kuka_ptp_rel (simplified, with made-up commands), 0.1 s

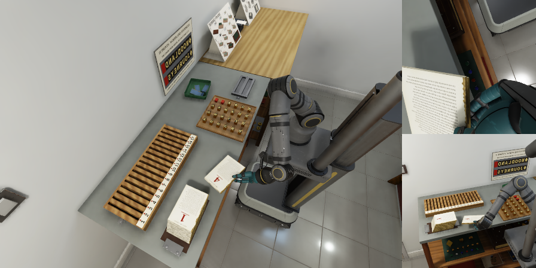R joints -25 42 65 118 90 -72 115, 272 380 86, 92 31 -23, -18 -18 -97, 5, tips 13 31 104, 18 50 104, 4 48 105. Torso joints 573. Base. Camera 236 743 887, 28 -52 -81, -90 -43 -4

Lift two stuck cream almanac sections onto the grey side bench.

PTP_REL {A1 -3.16, A2 2.70, A3 -2.21, A4 -2.72, A5 -1.05, A6 -1.41, A7 2.24}
GRIP(0.0)
